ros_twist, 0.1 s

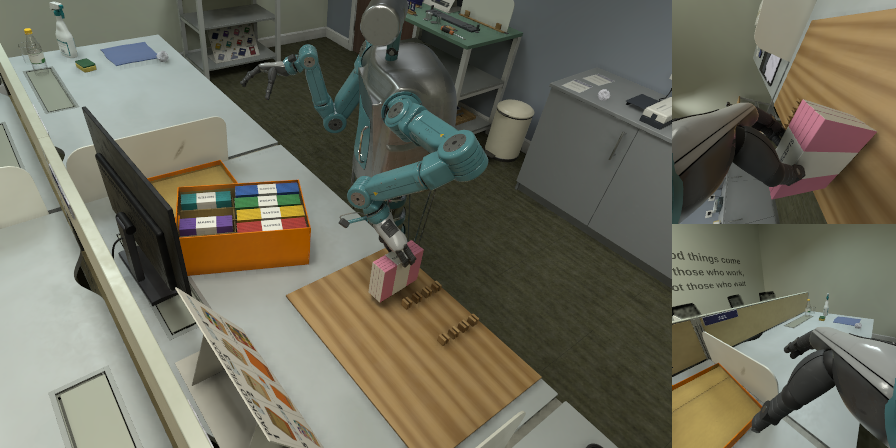R 495 -221 1063, 56 45 -70, 71 -69 12, 96, tips 15 -12 123, 21 106 124, 4 106 125. L 107 499 910, -36 -19 -91, 50 -87 -2, 44, tips 17 -18 124, 21 -77 125, 4 -77 125. Base. Camera 469 1448 1862, -14 -75 -65, -99 12 7

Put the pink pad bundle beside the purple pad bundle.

right_twist: {linear: {x: 0.000, y: 0.000, z: 0.000}, angular: {x: 0.00, y: 0.00, z: 0.00}}
right_gripper: {position: 0.096}
right_thumb: {thumb_x: 0.000, thumb_y: 0.000, thumb_z: 0.000}
right_index: {index_x: 0.000, index_y: 0.000, index_z: 0.000}
right_middle: {middle_x: 0.000, middle_y: 0.000, middle_z: 0.000}
left_twist: {linear: {x: -0.001, y: 0.001, z: 0.204}, angular: {x: 0.00, y: 0.00, z: 0.00}}
left_gripper: {position: 0.029}
left_thumb: {thumb_x: 0.000, thumb_y: 0.000, thumb_z: 0.000}
left_index: {index_x: 0.000, index_y: 0.000, index_z: 0.000}
left_middle: {middle_x: 0.000, middle_y: 0.000, middle_z: 0.000}
cmd_vel: {linear: {x: 0.000, y: 0.000}, angular: {z: 0.00}}
